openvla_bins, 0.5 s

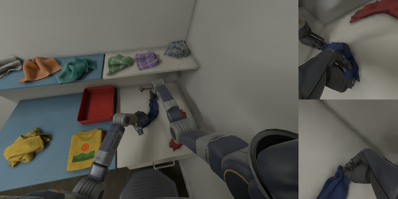R 26 -7 892, 3 74 68, -17 -66 73, 0, tips 15 47 123, 23 55 127, 2 48 126, -12 47 121, -27 49 109. L -42 167 769, 1 60 80, -70 58 -42, 23, tips 15 -28 124, 21 -66 125, 4 -66 125, -13 -66 122, -28 -68 109. Base. Head -10 52. Camera 1490, 0 -61 -79

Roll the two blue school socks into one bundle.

128 128 128 128 128 128 0 128 128 128 128 128 128 128 128 128 128 128 128 128 128 128 128 129 130 128 128 128 61 128 128 128 128 128 128 128 128 128 128 128 128 128 128 128 128 128 128 128 128
